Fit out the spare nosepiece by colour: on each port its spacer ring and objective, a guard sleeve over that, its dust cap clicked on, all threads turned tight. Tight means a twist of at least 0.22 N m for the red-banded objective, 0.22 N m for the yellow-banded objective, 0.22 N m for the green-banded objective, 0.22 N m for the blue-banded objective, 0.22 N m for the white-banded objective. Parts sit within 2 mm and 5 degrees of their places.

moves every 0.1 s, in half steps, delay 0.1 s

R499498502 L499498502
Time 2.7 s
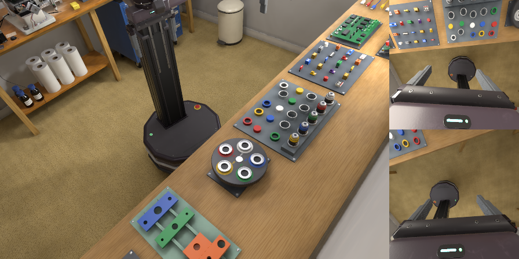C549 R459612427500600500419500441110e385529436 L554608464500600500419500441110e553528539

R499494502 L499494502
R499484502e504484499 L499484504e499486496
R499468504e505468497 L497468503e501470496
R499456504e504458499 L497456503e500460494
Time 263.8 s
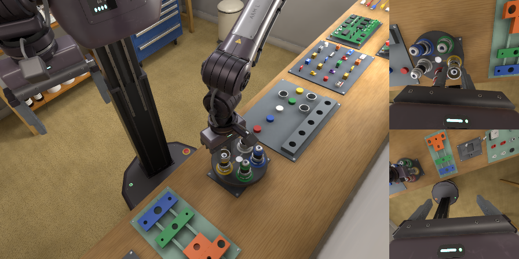C549 R436585334500600500417500444110e363503347 L504659357500600500419500442032e540563416

L501504502
hold
hold
hold
L499506504
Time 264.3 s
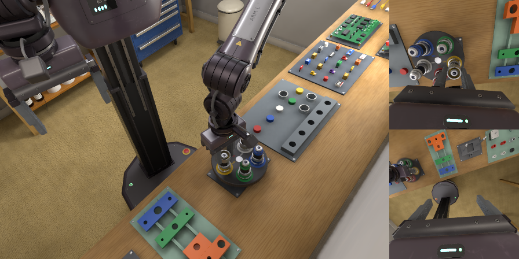C549 R436585334500600500417500444110e363503347 L504660357500600500419500442032e539564416

L499514504
L499518502
L499518502
L499516502
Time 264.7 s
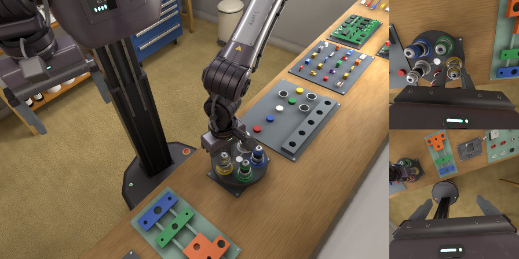C549 R436585334500600500417500444110e363503347 L504663357500600500419500442032e539565416

L501512504
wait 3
L499500502500500500511
hold
hold
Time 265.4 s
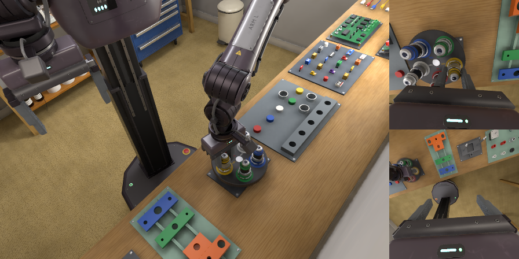C549 R436585334500600500417500444110e363503347 L504665357500600500419500442032e538566415

hold
hold
hold
L501492504
L501482504
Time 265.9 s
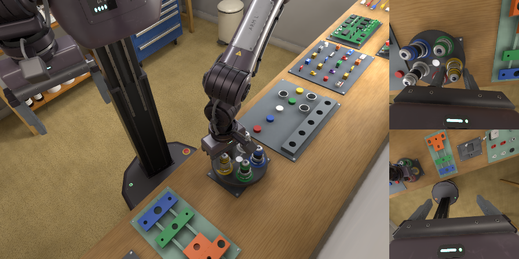C549 R436585334500600500417500444110e363503347 L504665357500600500419500442043e538567415

L501464504e504478499
L505446505
L517446515
L531462529
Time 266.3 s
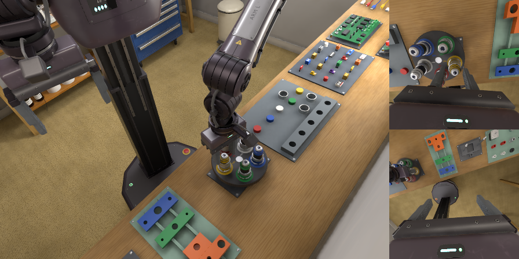C549 R436585334500600500417500444110e363503347 L504658357500600500419500442043e540562416

L550480545
L565492557
L576498564e538490573
L579500567e535488578
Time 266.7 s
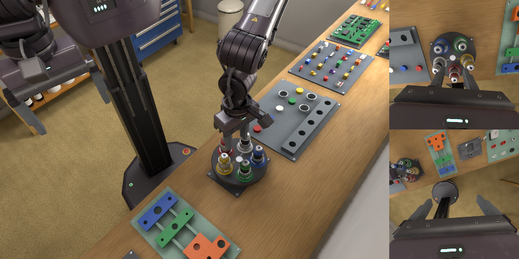C549 R436585334500600500417500444110e363503347 L515652366500600500419500442043e548559427

L580500570e528490578
L579498567e523488581
L579498567e516492577
L579500567e511492574
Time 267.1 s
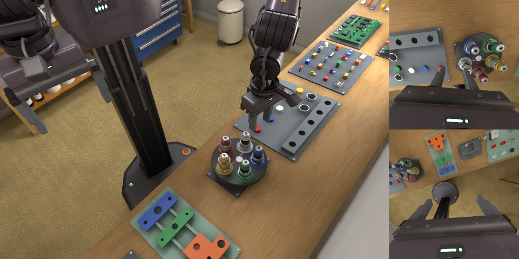C549 R437585335500600500417500444110e363503347 L533652381500600500419500442043e555556446

L579500567e506490568
L579498567
L579498567
L577500567
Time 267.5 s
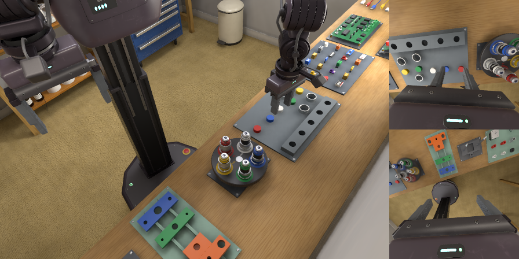C549 R437585335500600500417500444110e363503346 L551652396500600500419500442043e556554464

L572500563
L567498558
L559500551
L547506542
